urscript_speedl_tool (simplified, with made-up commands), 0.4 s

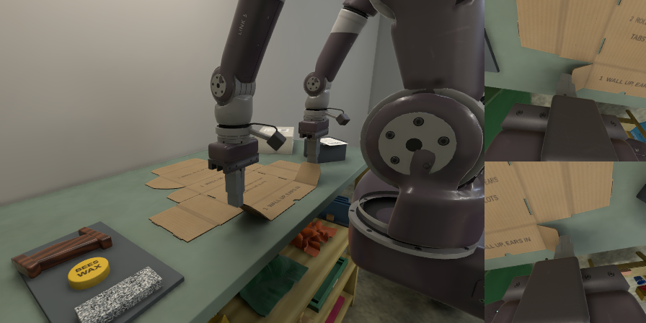R 213 223 728, 0 100 1, 65 -1 76, 0. L -20 222 457, -1 100 0, 65 1 76, 0. Base. Camera 285, -1 30 96, 100 2 0

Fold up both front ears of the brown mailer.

right: speedl(in_tool([0.001, 0.052, 0.017, 0.00, 0.00, 0.00]), a=5)
right: rq_move(255)
left: speedl(in_tool([0.002, -0.051, 0.018, 0.00, 0.00, 0.00]), a=5)
left: rq_move(255)
set_base([0.000, 0.000, 0.000])
